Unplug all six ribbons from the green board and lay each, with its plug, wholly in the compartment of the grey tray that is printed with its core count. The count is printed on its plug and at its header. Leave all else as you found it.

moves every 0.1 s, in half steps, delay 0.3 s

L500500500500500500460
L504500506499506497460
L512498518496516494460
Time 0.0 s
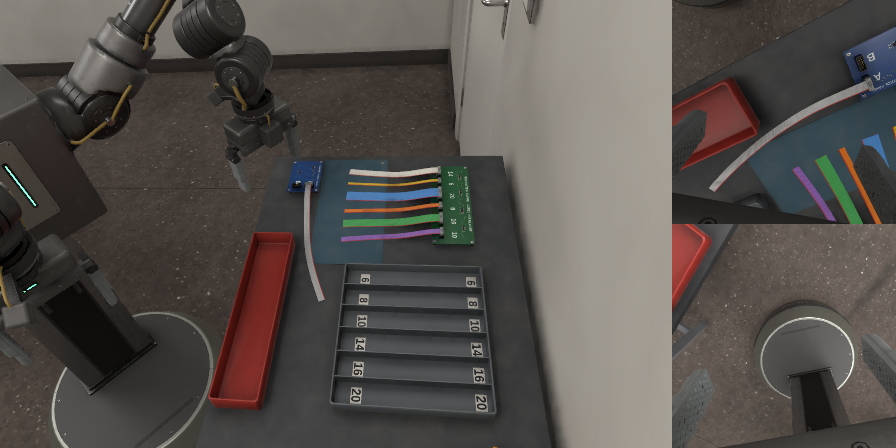C547 R399639337500600500428500430110e332548336 L456656427500600500572500570110e440565484

L522498531491528490460
L530498543488538486461
L541498552487550479500
L549498559490562472500e468558593
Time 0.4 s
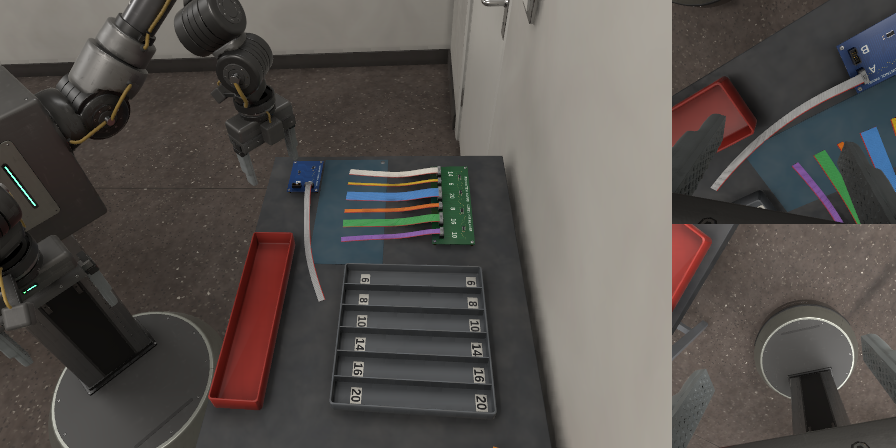C547 R399639337500600500428500430110e332548336 L458656429502600498577500564077e440566487

L554498562494568467500e459554587
L556498558498568464500e461556579
L558498552503568462500
L561500547506568459500
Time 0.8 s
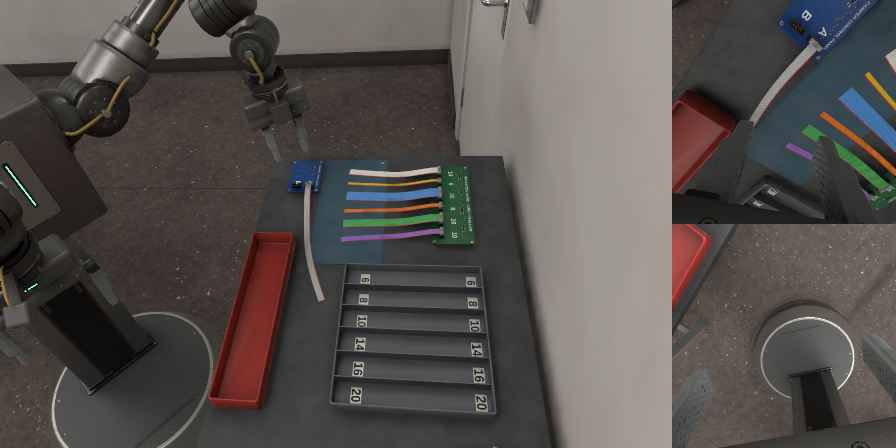C547 R400639337500600500428500430110e332548336 L465656438512598487592493538045e436577504

L563502541514568456500
L565502536519566454500
L564502529526566452500
L565504521532564450500
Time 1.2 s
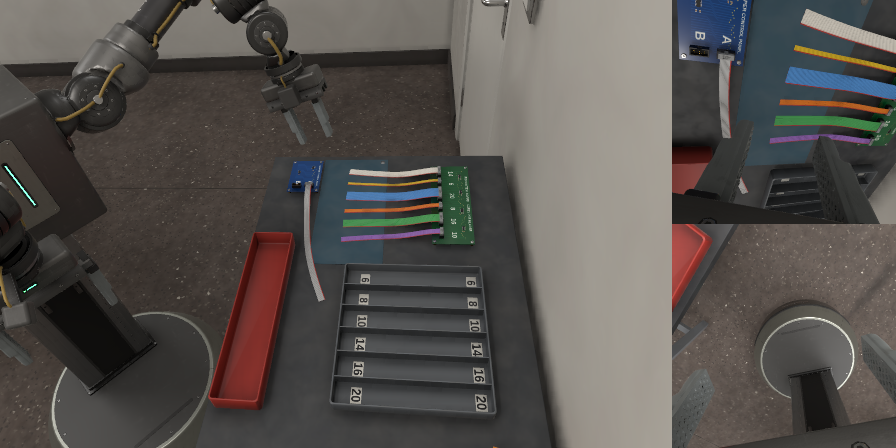C547 R400639337500600500428500430110e332548336 L479656449530592475593466485045e429589519

L567506511538560451500
L569508501543558453500
L568508487550554454500
L568510478554550453500
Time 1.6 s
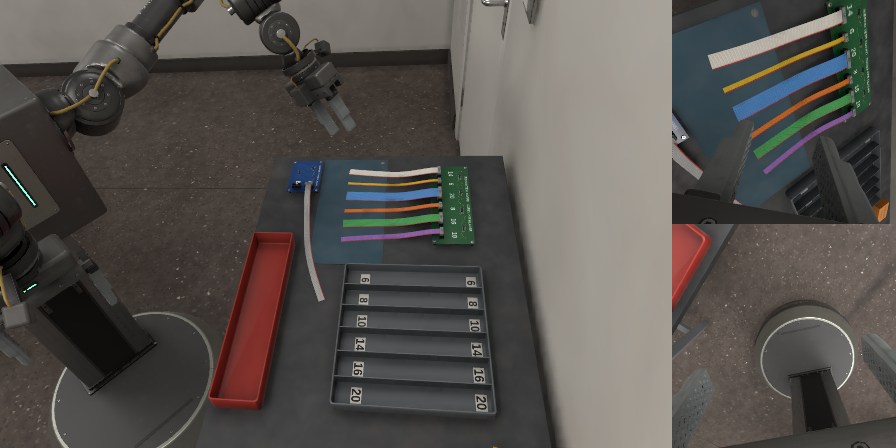C547 R399639337500600500428500430110e332548336 L490657454545585473566448446045e426595524

L565510469557544457500
L565510458561540458500
L552510459553532466500
L534508471538518477500e556570460
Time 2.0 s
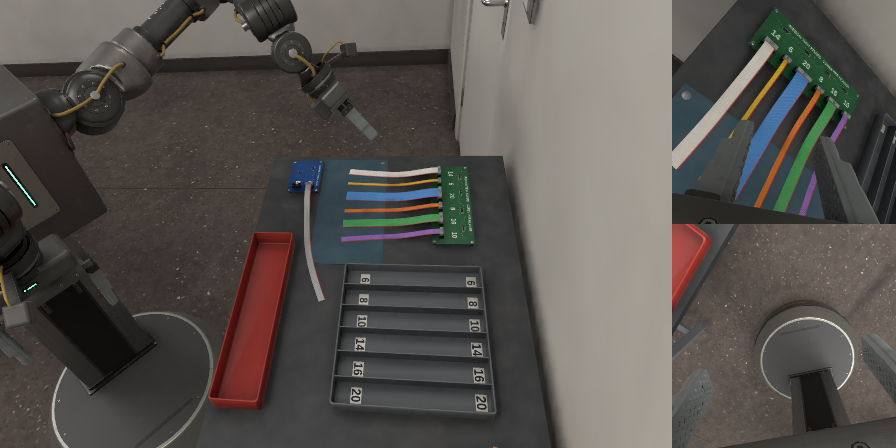C547 R400639337500600500428500430110e332548336 L504659452562575478521457412045e432599521

L520504484523508486500e534534471
R496498500 L511502489515504491500
L508500490509504493500
R498500499 L506500490509504495500
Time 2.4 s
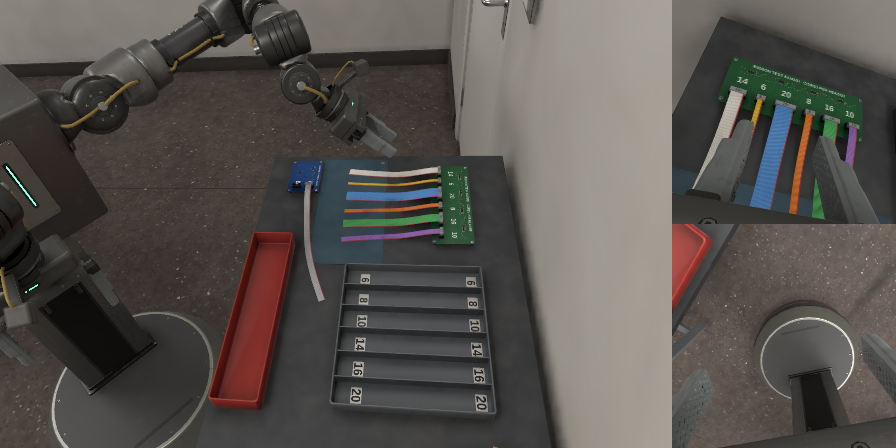C547 R400639337500600500428500430110e332548336 L515661444576564488492491401045e446613512

L506500492
L504500495503502499500
L502500496503502499500
hold
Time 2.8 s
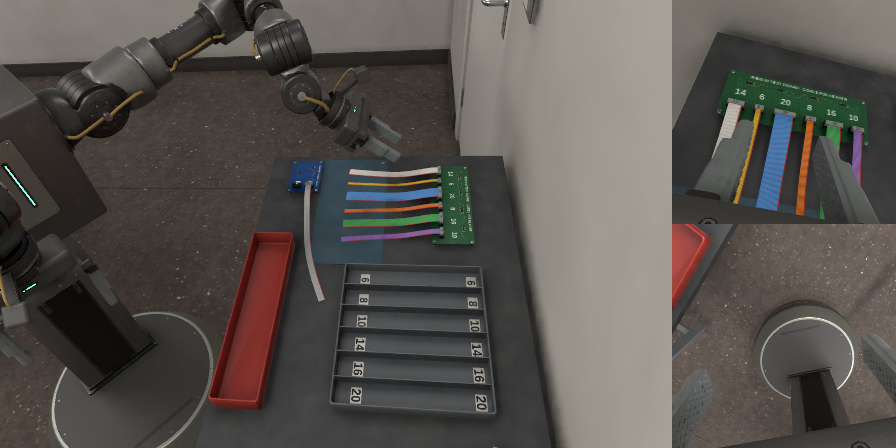C547 R399639337500600500428500430110e332548336 L516661442578562491489499401045e449610508

hold
hold
hold
L499500502e497496501
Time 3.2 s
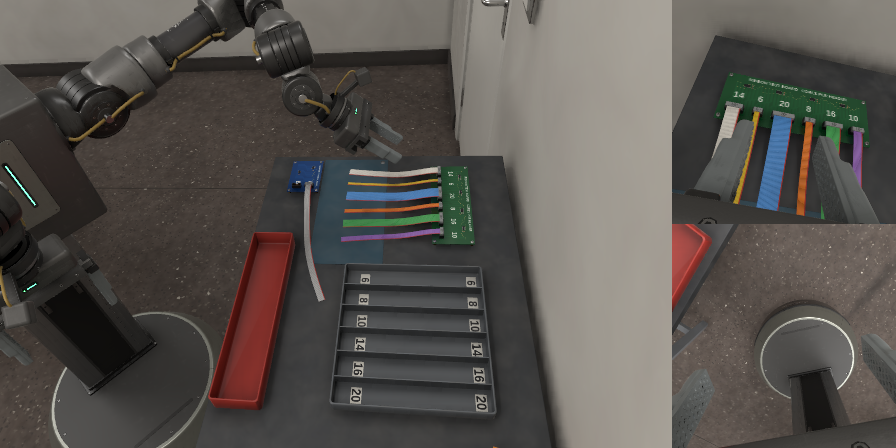C547 R399639337500600500428500430110e332548336 L517661441578562491488500401045e449607507

L502500505e497496501
L503498508500498500500e496500505
L504498510e495502507
L506500516500498500500e494504508
L508500518501496498500e494504508
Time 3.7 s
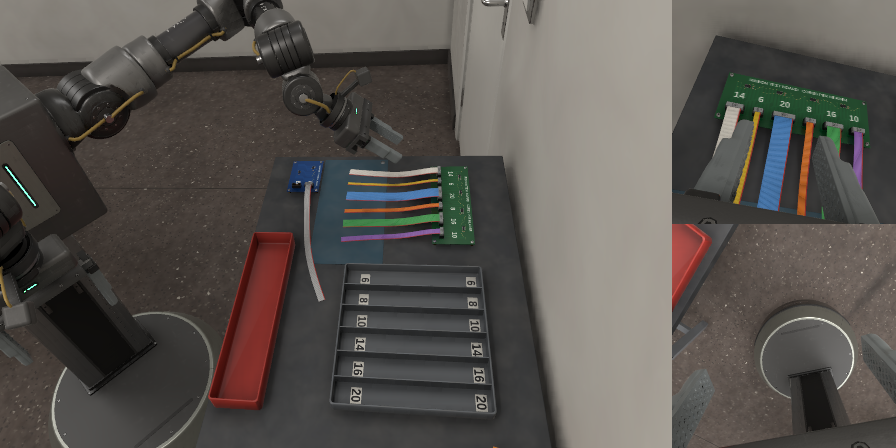C547 R399639337500600500428500430110e332548336 L517661442578562491488500401045e449607507

L509500521e494510510
L508502523500496500500e490508513
L510500524498496499500e490508513
L512502524498496499500e490510513
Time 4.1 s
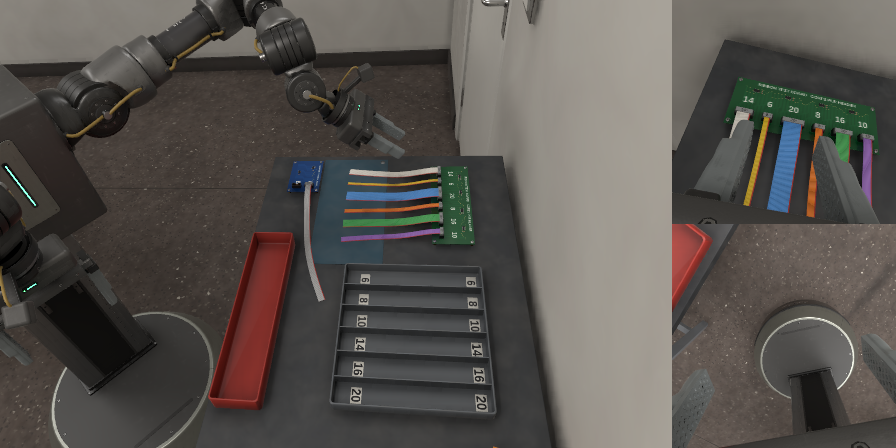C547 R399639337500600500428500430110e332548336 L518662445579561493490501400045e448608508

L513506525500496500500e490512513
L513508527499496502500e494514510
L512508524e493518512
L510510522497496501500e493522512
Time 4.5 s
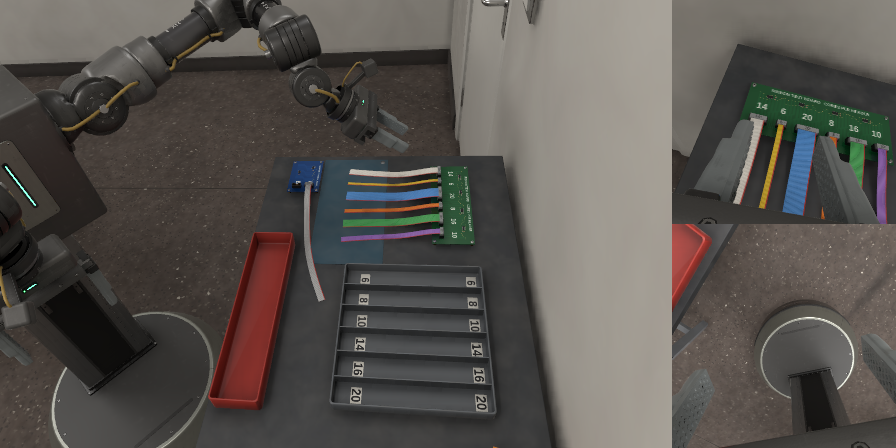C547 R399639337500600500428500430110e332548336 L521662450579561494493500400045e446610511

L511512520e494520510
L513514516e497520507
L514512514e497522507
L513514510499500502500e498524506
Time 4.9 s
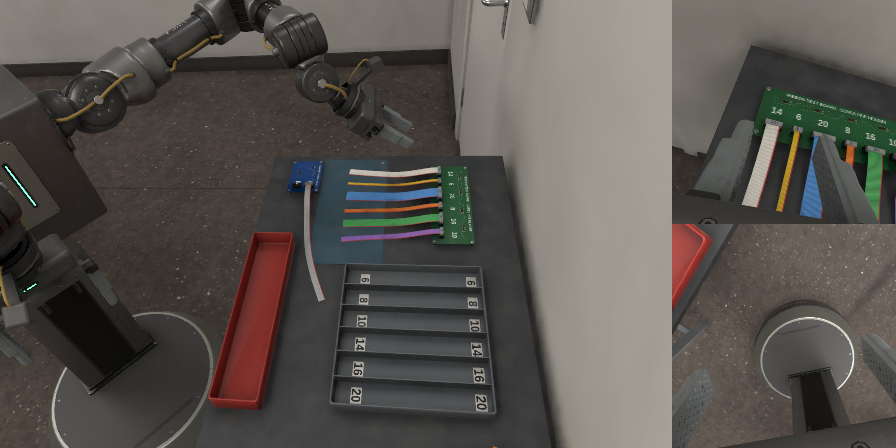C547 R399639337500600500428500430110e332548336 L523664454578562495495498400045e444613514

L512514507e501522503
L514512504e502520501
L514512502e503522499
L513510499500502500500e504518500
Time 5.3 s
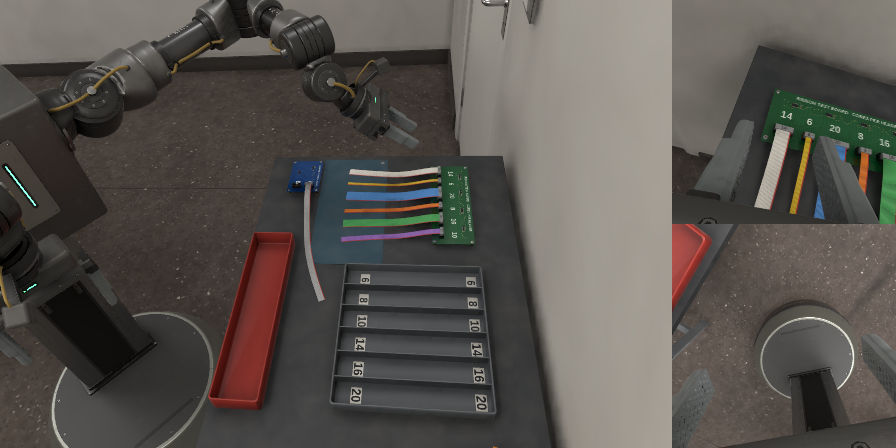C547 R399639337500600500428500430110e332548336 L526667457578563495495498400045e443618515

L512510496e503516499
L512508496500504500500e503512499
L513506495e503510497
L513506495e504512495
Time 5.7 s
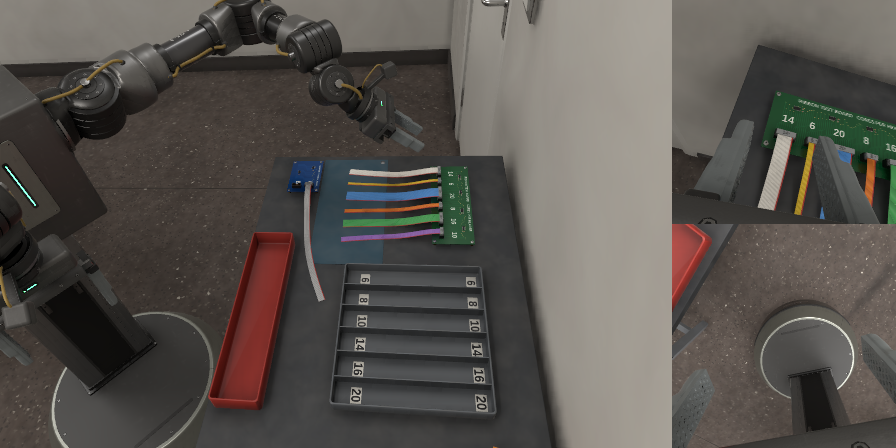C547 R399639337500600500428500430110e332548336 L529669457578563495495498400045e444622515

L514502493501502498500e506510496
L511502494501504498500e503508497
L509502495503504499500e503506497
L509500495e503504497
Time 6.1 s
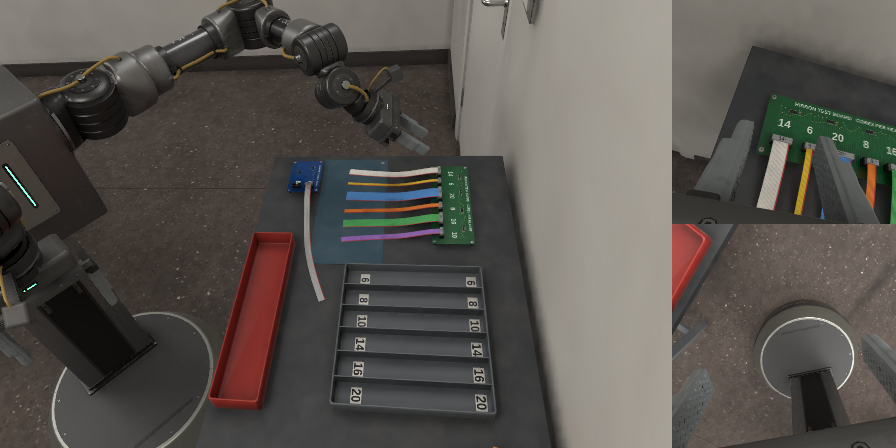C547 R399639337500600500428500430110e332548336 L532671456578563493493498400045e445624514

L509498495501502498500e503502497
L509498495e503502499
Le503504499
L503498497
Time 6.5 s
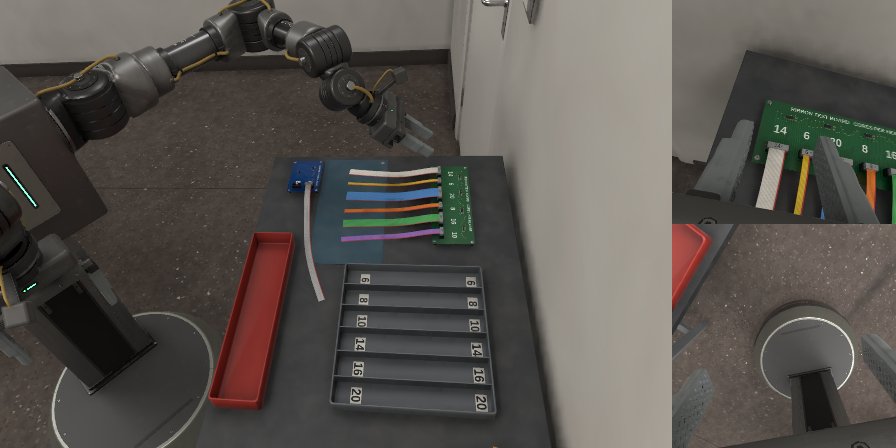C547 R399639337500600500428500430110e332548336 L534671455578562492491499400045e446625513

hold
hold
hold
L509518499502502496481
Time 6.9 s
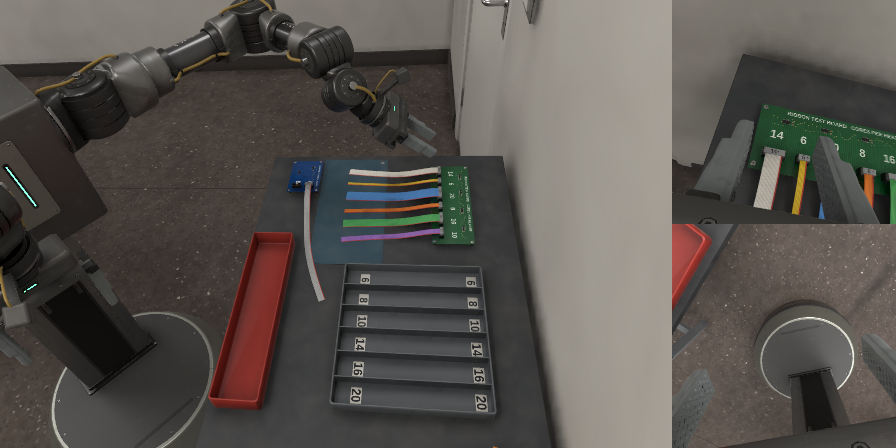C547 R399639337500600500428500430110e332548336 L535671454578562492490499400045e446626513

L520536498502502494500
L525546497500502494500
L523544497500500494500
L514526497500500494500
L505508498
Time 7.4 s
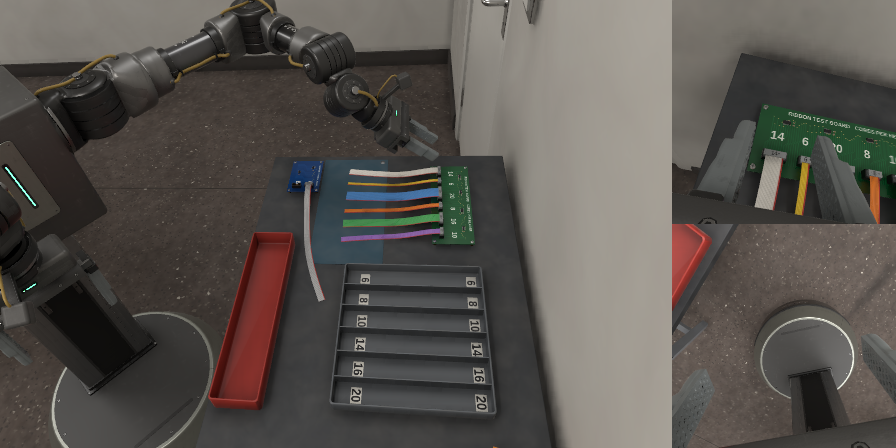C547 R399639337500600500428500430110e332548336 L537674454579560492489500401036e447626512

hold
hold
hold
L499514502
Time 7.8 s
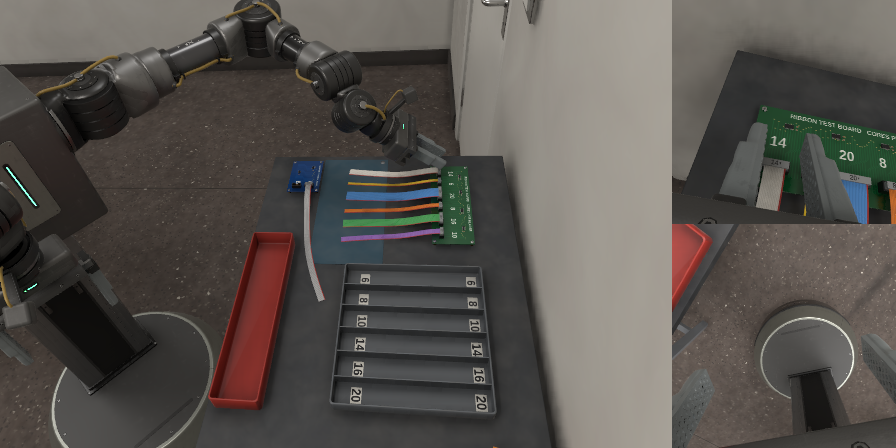C547 R400639337500600500428500430110e332548336 L541680453581557492489501401026e448627511

L497528501497500501500
L497530501
L498522499
L500512500
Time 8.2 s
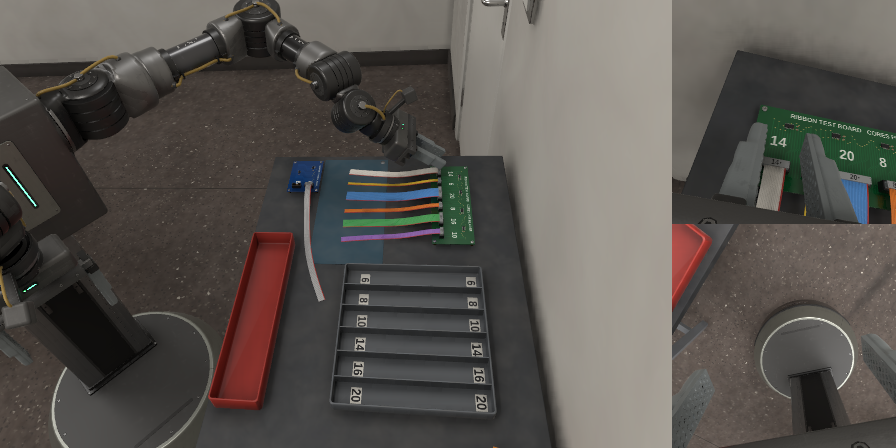C547 R399639337500600500428500430110e332548336 L540681454582557492489501401026e448627511

hold
hold
L498498499500500500474
hold
